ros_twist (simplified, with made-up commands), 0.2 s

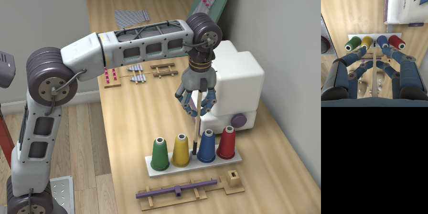R 830 59 226, 0 0 -100, 100 -1 0, 35, tips 18 -26 147, 18 25 146, -18 9 144, -18 -9 144. Camera 560 -707 944, 16 73 -66, 98 -21 -1

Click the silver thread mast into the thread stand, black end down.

twist: {linear: {x: -0.003, y: 0.031, z: 0.001}, angular: {x: 0.00, y: 0.00, z: 0.00}}
gripper: {position: 0.036}
thumb: {thumb_x: 0.000, thumb_y: 0.000, thumb_z: 0.000}
index: {index_x: 0.000, index_y: 0.000, index_z: 0.000}
middle: {middle_x: 0.000, middle_y: 0.000, middle_z: 0.000}
ring: {ring_x: 0.000, ring_y: 0.000, ring_z: 0.000}
